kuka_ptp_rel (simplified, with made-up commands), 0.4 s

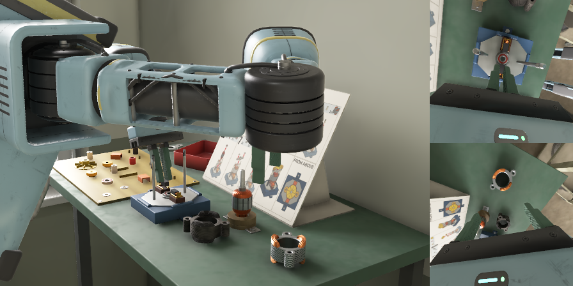R joints 117 69 -83 124 -88 95 -65, 414 -319 160, 0 0 -100, -87 -50 0, 94. L joints 116 25 -103 115 84 -58 -5, 398 -8 62, -4 -36 -93, -100 10 0, 9. Torso joints 381. Base. Camera -297 -1055 500, 60 75 -28, 78 -63 0

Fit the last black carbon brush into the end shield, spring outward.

R: PTP_REL {A1 -0.21, A2 -0.02, A3 -0.15, A4 -0.04, A5 -0.17, A6 -0.18, A7 -0.03}
L: PTP_REL {A1 -0.52, A2 -0.26, A3 -1.38, A4 -0.38, A5 -1.00, A6 1.28, A7 0.14}
L: GRIP(7.0)
SET_torso({t1 1.4})
